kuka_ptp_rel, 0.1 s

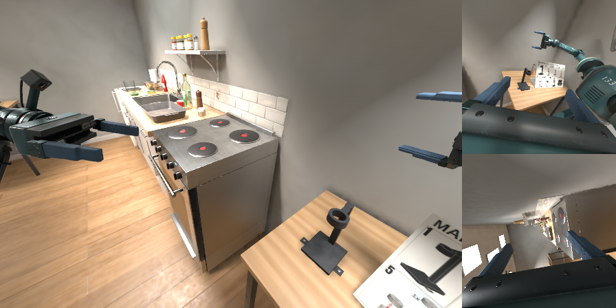R joints 32 98 -25 113 -49 12 54, 522 -366 1215, 89 44 -12, -7 -12 -99, 110. L joints 31 52 11 107 -48 87 -32, 384 250 1212, 9 -98 -17, -99 -11 10, 110. Torso joints 403. Base. Head 6 31. Camera 119 9 1355, 85 9 -51, 10 -100 0

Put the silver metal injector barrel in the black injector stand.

R: PTP_REL {A1 -1.69, A2 3.66, A3 -0.80, A4 -0.12, A5 -2.52, A6 3.81, A7 -1.67}
